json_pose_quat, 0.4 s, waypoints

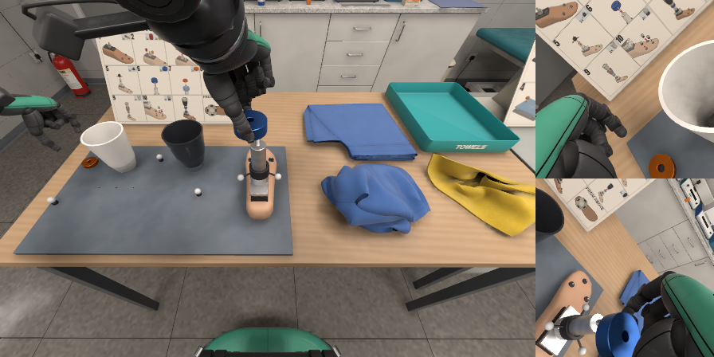R 420 30 1071, 1 -26 -97, 100 5 -1, 29, tips 15 17 124, 15 77 125, 6 45 63, -10 42 56, -22 41 51. L 577 513 910, 0 0 -100, -98 17 1, 36, tips 14 -12 124, 15 -82 125, 6 -44 74, -10 -40 66, -21 -39 59. Base. Head 0 42. Camera 148 0 1266, 63 0 -77, 0 -100 0
{"right": {"position": [0.420, 0.030, 1.071], "rotation": [0.093, 0.681, 0.720, -0.094], "gripper": 0.029, "thumb": [0.015, 0.017, 0.124], "index": [0.015, 0.077, 0.125], "middle": [0.006, 0.045, 0.063], "ring": [-0.010, 0.042, 0.056], "little": [-0.022, 0.041, 0.051]}, "left": {"position": [0.577, 0.513, 0.910], "rotation": [0.001, 0.643, -0.766, -0.002], "gripper": 0.036, "thumb": [0.014, -0.012, 0.124], "index": [0.015, -0.082, 0.125], "middle": [0.006, -0.044, 0.074], "ring": [-0.010, -0.040, 0.066], "little": [-0.021, -0.039, 0.059]}, "base": [0.000, 0.000, 0.000], "head": [0.000, 0.732]}

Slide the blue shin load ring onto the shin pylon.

{"right": {"position": [0.449, 0.019, 1.065], "rotation": [0.093, 0.703, 0.699, -0.093], "gripper": 0.014, "thumb": [0.016, 0.034, 0.121], "index": [0.017, 0.059, 0.122], "ring": [-0.010, 0.042, 0.057], "little": [-0.021, 0.041, 0.051]}, "left": {"thumb": [0.015, -0.012, 0.124], "index": [0.015, -0.081, 0.125], "middle": [0.006, -0.043, 0.074], "little": [-0.020, -0.039, 0.058]}}
